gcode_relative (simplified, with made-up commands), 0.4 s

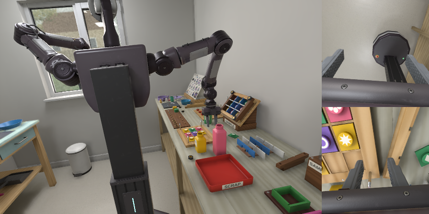R 196 -538 85, -13 1 -99, -5 -100 0, 42. L 442 255 406, 0 0 -100, 0 -100 0, 110. Base. Camera -751 -105 552, 95 -10 -30, -14 -99 -10

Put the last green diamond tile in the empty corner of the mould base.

T1 G91 G1 X-32.6 Y-92.4 Z-1.5 A-0.8 B-14.3 C-2.3 S41.9
T2 G91 G1 X0.4 Y0.1 Z-0.2
